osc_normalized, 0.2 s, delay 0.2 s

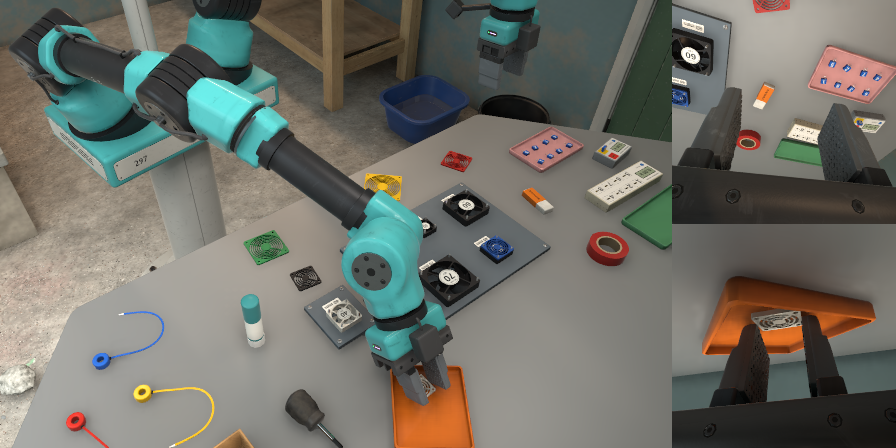R 961 -198 878, 57 -8 -82, 15 99 0, 29. L 726 277 1052, 7 -1 -100, 3 100 -1, 61. Camera 1152 -558 1562, -50 50 -70, 71 71 0

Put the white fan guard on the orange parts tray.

[0.001, 0.000, 0.009, 0.000, 0.000, 0.000, 0.06, 0.183, -0.220, -0.101, -0.012, -0.081, -0.037, -0.15]
